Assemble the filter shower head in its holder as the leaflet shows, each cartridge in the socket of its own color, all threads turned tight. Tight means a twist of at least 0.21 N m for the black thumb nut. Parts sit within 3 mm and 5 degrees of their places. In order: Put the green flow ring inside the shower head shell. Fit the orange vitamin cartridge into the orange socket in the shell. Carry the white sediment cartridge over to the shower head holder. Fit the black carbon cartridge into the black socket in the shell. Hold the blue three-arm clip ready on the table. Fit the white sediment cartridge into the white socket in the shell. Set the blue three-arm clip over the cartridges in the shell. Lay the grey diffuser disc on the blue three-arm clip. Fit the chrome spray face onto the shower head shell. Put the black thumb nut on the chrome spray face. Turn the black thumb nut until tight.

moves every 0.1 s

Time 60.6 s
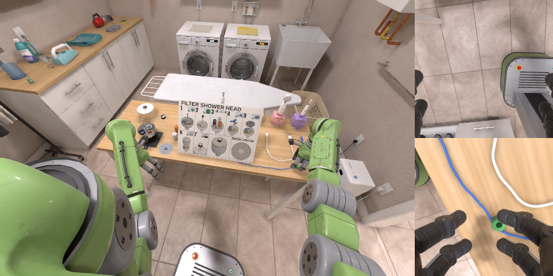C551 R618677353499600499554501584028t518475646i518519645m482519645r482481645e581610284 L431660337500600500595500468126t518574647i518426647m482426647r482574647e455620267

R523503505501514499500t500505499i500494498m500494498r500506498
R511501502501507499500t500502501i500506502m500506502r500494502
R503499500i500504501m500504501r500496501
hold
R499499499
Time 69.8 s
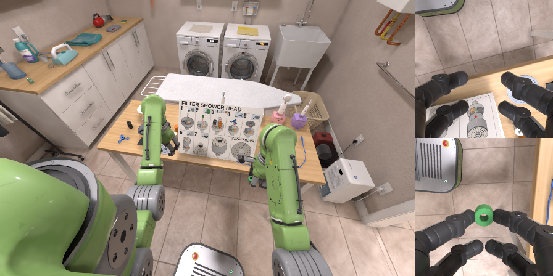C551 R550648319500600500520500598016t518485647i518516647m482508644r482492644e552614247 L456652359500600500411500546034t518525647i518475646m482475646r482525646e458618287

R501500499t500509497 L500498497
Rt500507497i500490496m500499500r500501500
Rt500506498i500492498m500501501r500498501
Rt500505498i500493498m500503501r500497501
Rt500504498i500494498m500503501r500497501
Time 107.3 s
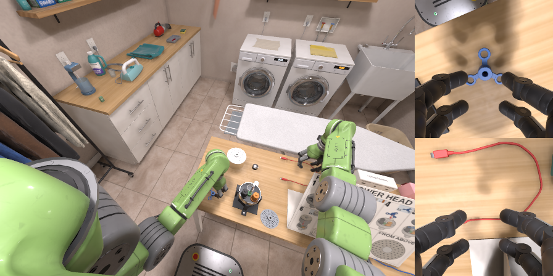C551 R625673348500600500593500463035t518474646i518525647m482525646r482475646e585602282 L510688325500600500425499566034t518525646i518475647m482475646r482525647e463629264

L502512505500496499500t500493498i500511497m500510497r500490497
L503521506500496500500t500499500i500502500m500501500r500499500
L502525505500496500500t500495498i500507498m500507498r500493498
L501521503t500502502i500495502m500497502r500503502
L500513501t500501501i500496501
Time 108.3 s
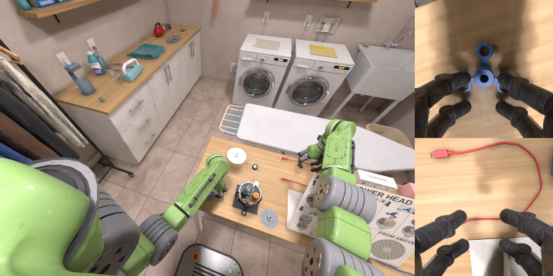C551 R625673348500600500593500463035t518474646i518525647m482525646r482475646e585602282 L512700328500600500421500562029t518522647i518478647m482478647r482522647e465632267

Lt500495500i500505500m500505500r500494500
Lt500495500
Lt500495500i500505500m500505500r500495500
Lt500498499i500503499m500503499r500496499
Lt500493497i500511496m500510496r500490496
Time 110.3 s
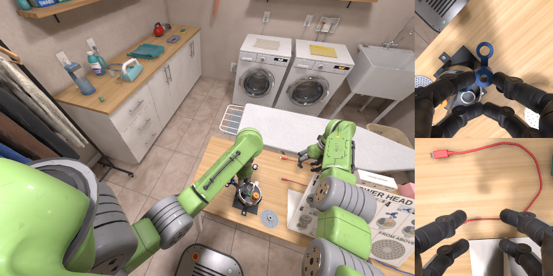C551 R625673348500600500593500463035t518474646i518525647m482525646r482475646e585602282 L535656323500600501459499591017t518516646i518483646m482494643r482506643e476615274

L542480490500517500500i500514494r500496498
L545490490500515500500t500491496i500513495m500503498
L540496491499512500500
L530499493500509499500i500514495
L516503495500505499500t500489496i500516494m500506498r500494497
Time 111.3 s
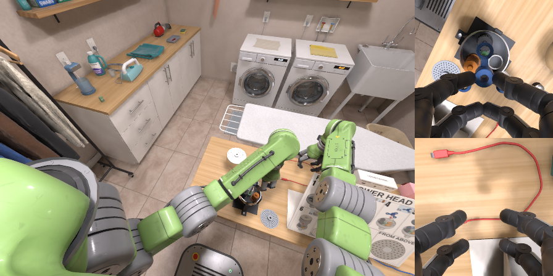C551 R625673348500600500593500463035t518474646i518525647m482525646r482475646e585602282 L556654319500600500482500598017t518516646i518483646m482494643r482505643e492610279

L499500499
L499503499
L498505500
L498506500
L498505499t500488496i500517494m500507497r500493497
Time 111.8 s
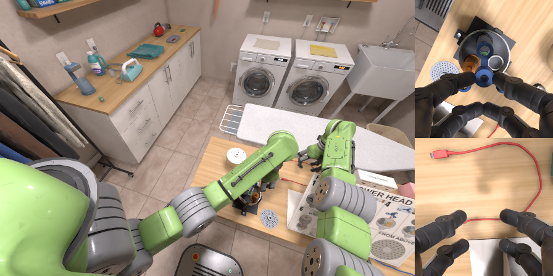C551 R625673348500600500593500463035t518474646i518525647m482525646r482475646e585602282 L555656319500600500481500598017t518516646i518483646m482494643r482505643e491611279

L499505499
L499504499t500489496m500506497r500494497
L499502499t500490496i500516494m500505498
Lt500491496i500514494m500503498r500496498
Lt500492497i500513495m500502499r500498499
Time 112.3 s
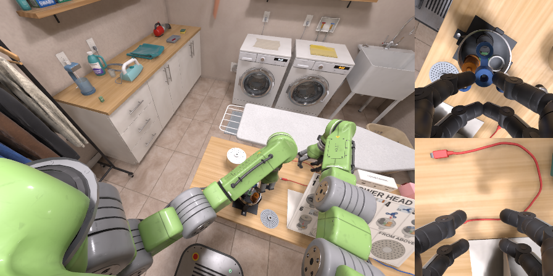C551 R625673348500600500593500463035t518474646i518525647m482525646r482475646e585602282 L555658319500600500482500598017t518516646i518483646m482493643r482506643e491612279

Li500512495
Lr500497499
Lt500490496i500513495m500504498r500496498
L498500500i500514495
L497500500m500505498r500495498
Li500515495
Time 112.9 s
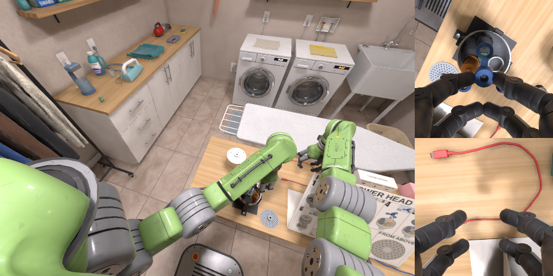C551 R625673348500600500593500463035t518474646i518525647m482525646r482475646e585602282 L555658319500600500481500598017t518516646i518483646m482493643r482506643e491612279

Lt500489496i500515494m500505498
L499499499
hold
L499502499
L498509499t500491496i500514495m500504498r500496498
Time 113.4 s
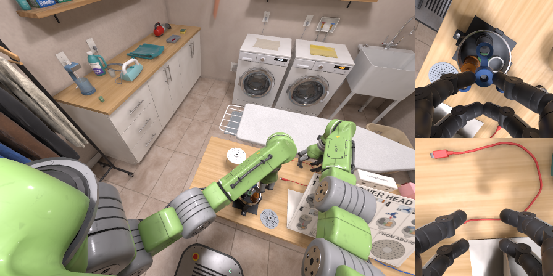C551 R625673348500600500593500463035t518474646i518525647m482525646r482475646e585602282 L555659319500600500481500598017t518516646i518483646m482493643r482506643e491612279

L498517499
L498524499
L498527499t500489496i500516494m500506497r500494497
L499517500t500487495i500519492m500509496r500491496
L499510499t500486495i500520492
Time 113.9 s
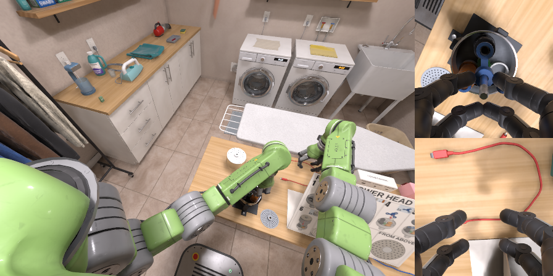C551 R625673348500600500593500463035t518474646i518525647m482525646r482475646e585602282 L555669319499600500482500598017t518516646i518483646m482493643r482505643e490617278

L498507499m500509496
L498505499t500487495i500519492
L498502499t500488495i500518493m500508497r500492496
Lt500489496i500517494m500506498r500494497
Li500516494m500505498
Lt500490496i500515494r500495498
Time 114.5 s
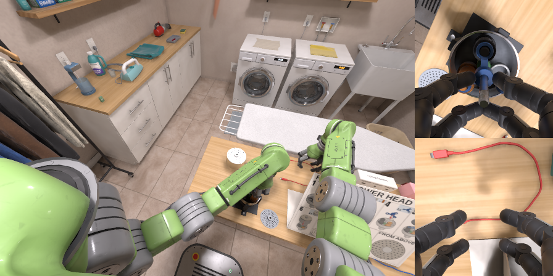C551 R625673348500600500593500463035t518474646i518525647m482525646r482475646e585602282 L555671319500600500481500598017t518516646i518483646m482493643r482505643e490619278

L499497499i500514495m500504498r500496498
L499492499t500491496r500497498
L498485499t500491497i500513496m500503499r500497499
L498477499
L499471500t500490496i500515494m500505498r500495498
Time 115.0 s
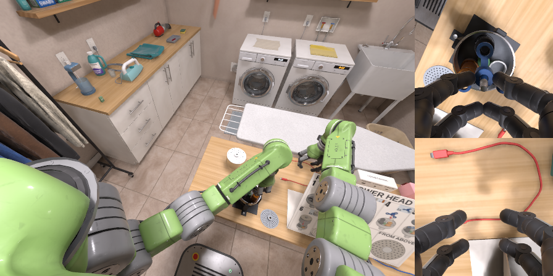C551 R625673348500600500593500463035t518474646i518525647m482525646r482475646e585602282 L555664319500600500482500598017t518516647i518483647m482493643r482506643e490616278

L499468499m500504498
L494469502500501500500t500491496i500513495m500503498r500496498
Re501498502 L487472506500503500500t500492497i500512496m500502499r500497499e498491504
L475481514500506500500e490494504
Re501497502 L462492522500509500500t500490496i500514495m500504498r500496498e482495503
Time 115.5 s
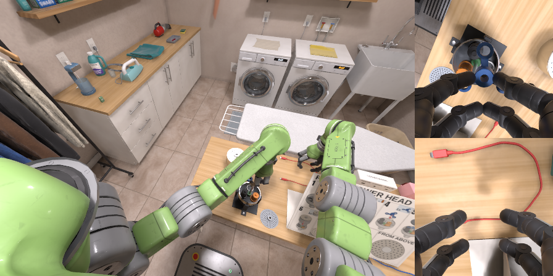C551 R625674348500600500593500463035t518474646i518525647m482525646r482475646e585603282 L548652323500600501488499599017t518516646i518483646m482493643r482506643e488611279

L454499526500510500500m500505498e479498503
L451502527500511501500
L452501527500512501500
L452501527500512501500
L453501527500511500500
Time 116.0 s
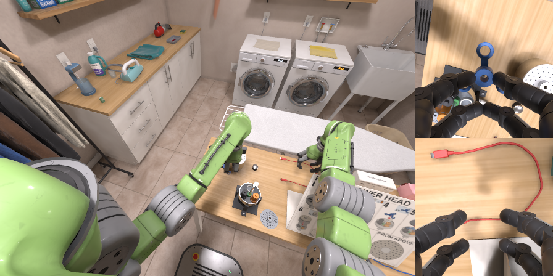C551 R625675348500600500593500463035t518474646i518525647m482525646r482475646e585603282 L524653338500600500509500600017t518516646i518483646m482493643r482506643e478613280

L452501528500511501500
Re501500502 L454500527500511501500e488501508
Re501501502 L456500524501510501500e489498508
Re501501502 L464500519501508500500e491498506
L476500513501506500500
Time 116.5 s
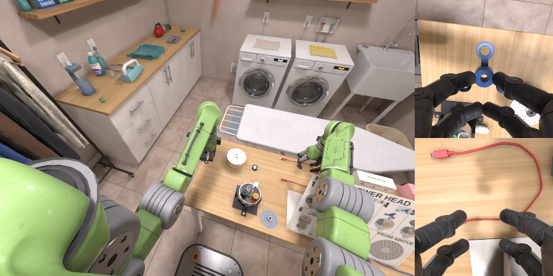C551 R625675348500600500593500463035t518474646i518525647m482525646r482475646e585604282 L503654351501600500526500597017t518516646i518483646m482493643r482506643e471614284

L487500507
hold
L499499499500500501500
hold
hold
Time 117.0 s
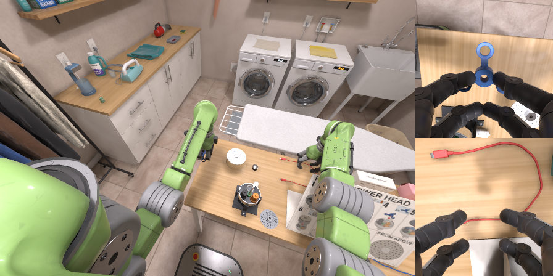C551 R625675348500600500593500463035t518474646i518525647m482525646r482475646e585604282 L500654352500600500527500596017t518516646i518483646m482493643r482506643e470614285

R493500498t500499500i500502500m500502500r500498500e497507499
R485502497500501500500
R473506495
R462508495500501500500
R453512493500502500500
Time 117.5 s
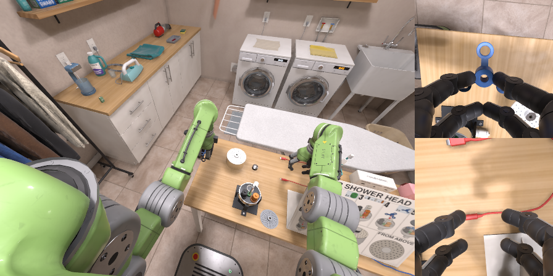C551 R615677347500600500593500462038t518473647i518527647m482527646r482473647e579609278 L500653352500600500527500596017t518516646i518483646m482493643r482506643e470613285

R449513493500502500500
R448513492500502500500
R449513493
R449514493500502501500
R450513493499502501500
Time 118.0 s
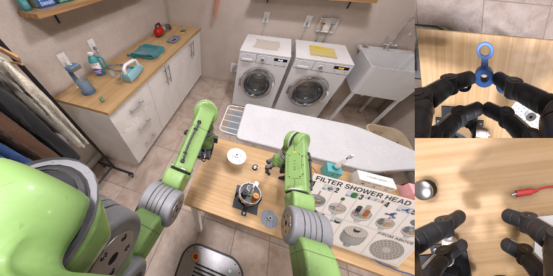C551 R585685343500600500591500458038t518473647i518527647m482527646r482473647e565619269 L501653352500600500527500596017t518516646i518483646m482493643r482506643e470613285

R453512493
R457511493500501501500
R468508494
R481504496500501500500
R492502498500501500500
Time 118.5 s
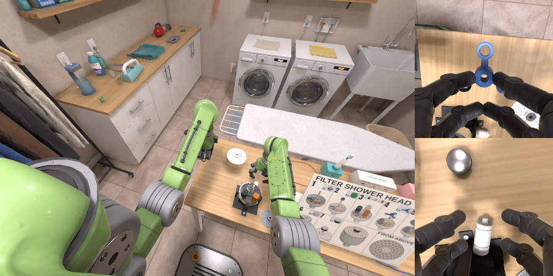C551 R569689341500600500590500457038t518473647i518527647m482527646r482473647e558623265 L501653352500600500527500596017t518516646i518483646m482493643r482506643e471613285

R497501499
hold
hold
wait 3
R501498499
hold
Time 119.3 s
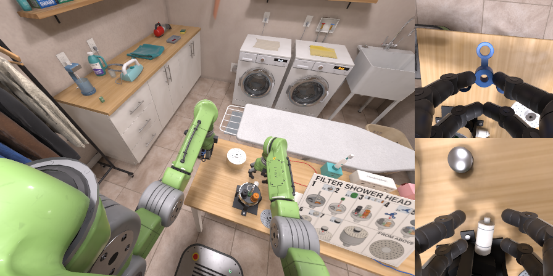C551 R568689341500600500590500456038t518473647i518527647m482527646r482473647e557623265 L501653352500600500527500596017t518516646i518483646m482493643r482506643e471613285

R500499499
hold
hold
R500505497500504500500
R500512495500509500500
R501519494500511500500
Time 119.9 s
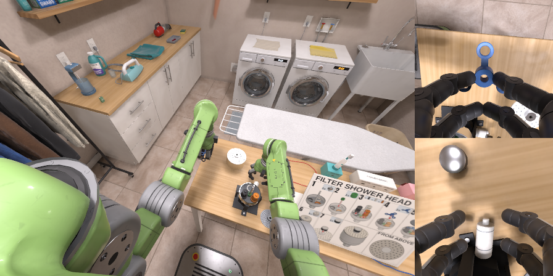C551 R569692341500600500587500451038t518473647i518527647m482527646r482473647e557624264 L501653352500600500527500596017t518516646i518483646m482493643r482506643e471613285

R500523494500510500500
R500520496501506500500
R500513498
R500506499
R500502499500500500500
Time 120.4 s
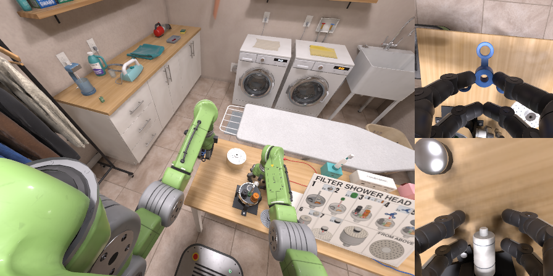C551 R569701339500600500582500443038t518473647i518527647m482527646r482473647e557628263 L501653352500600500527500596017t518516646i518483646m482493643r482506643e470613285

hold
hold
Rt500503500i500497500m500498500r500503500
Rt500505500i500495500m500492500r500508500
Ri500495500m500490500r500510500
Rt500505500i500495500m500496500r500505500
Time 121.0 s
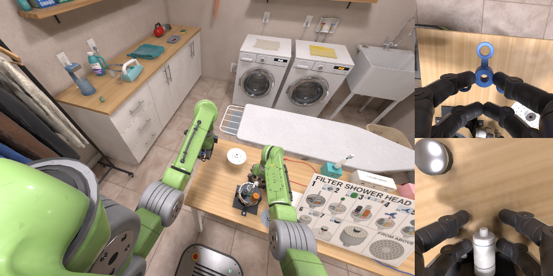C551 R569701339500600500582500443029t518478646i518523647m482520647r482480647e557628263 L501653352500600500527500596017t518516646i518483646m482493643r482506643e470613285

Rt500505500i500494500m500496500r500505500
Rt500501500i500499500m500499500r500502500
Rt500502499i500494498m500493498r500507498
Rt500506497i500489495m500486495r500514495
Rt500512495i500482492m500479491r500520491
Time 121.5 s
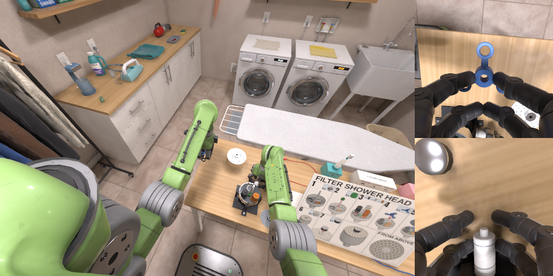C551 R569701339500600500582500443013t518484645i518513644m482519646r482482646e557628263 L501653352500600500527500596017t518516646i518483646m482493643r482506643e470613285

Rm500480492r500520492
Rt500506498i500492497
Rt500501500i500498500
Rt500498501i500503502m500486495r500514495
R501496500t500491503i500513505m500496499r500504499
R504493500502499499500t500493504i500512506m500498501r500501501
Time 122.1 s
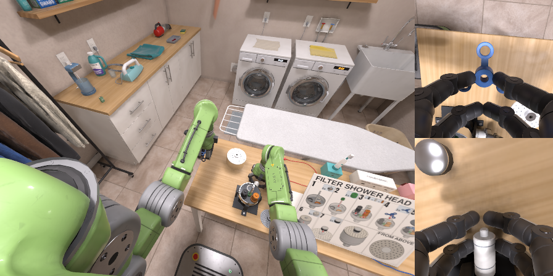C551 R569700339500600500582500443003t518488643i518507642m482519646r482482646e557627263 L501653352500600500527500596017t518516646i518483646m482493643r482506643e470613285

R512490497504497497500 Li500515494r500495498
R519490490505494496500
R525492480506490496500m500496499r500504499
R526497471506486497500
R521502466505486498500m500495499r500505499
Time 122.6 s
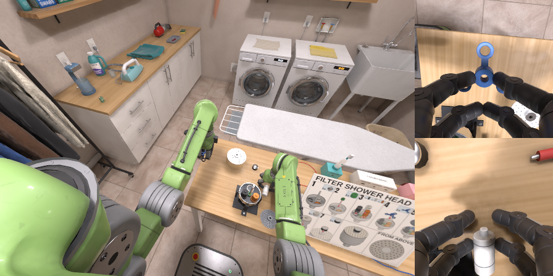C551 R580696331505599511591500458017t518483647i518517647m482519647r482481648e558630251 L501653352500600500527500596017t518516646i518483646m482493643r482506643e470613285

R514505467502488499500
R507507476500491499500m500495498r500505498
R503508486500495500500m500494498r500506498
R500507494500498500500
R500505498m500494498r500506498
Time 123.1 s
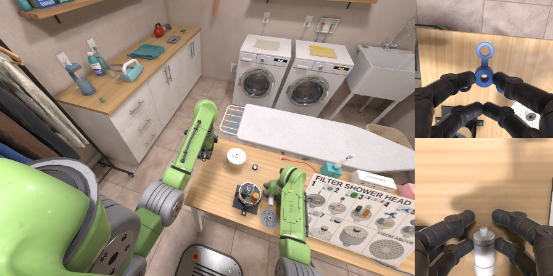C551 R583700322504599513595500469017t518483647i518517647m482519647r482481647e557632241 L501653353500600500527500596017t518516646i518483646m482493643r482506643e471613285

Rr500507498
Rm500493498
Rr500507498
Rm500493497r500508497
Rm500492497
hold
Rr500508497
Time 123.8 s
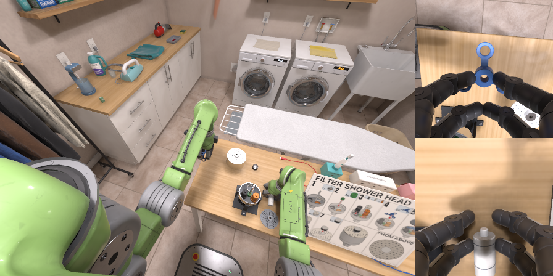C551 R583700322504599513595500468017t518483647i518517647m482519647r482482647e557633241 L501653353500600500527500596017t518516646i518483646m482493643r482506643e471613285

Rt500497500i500503500m500494498r500506498
Rt500491500i500509500m500501498r500499498
Rt500490500i500510500m500504498r500496498
Rm500505498r500495498
Rm500505500r500494500
Rm500505501r500495501
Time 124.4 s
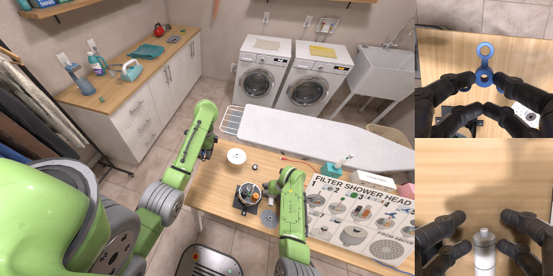C551 R583701322504599513595500468037t518473647i518526647m482523645r482477645e557633241 L501653353500600500527500596017t518516646i518483646m482493643r482506643e470613285

Rm500504502r500496502
hold
hold
R499499498497500501500
R499498497493500502500
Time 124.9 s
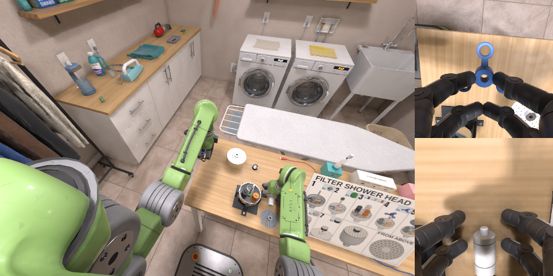C551 R583700322503599510595500468038t518473647i518527647m482527647r482473647e557632242 L501653353500600500527500596017t518516646i518483646m482493643r482506643e471613285

R499496497486500504500
R499495496480500506500
R499494496477500508500
R498494496475500508500
R498495496474500508500
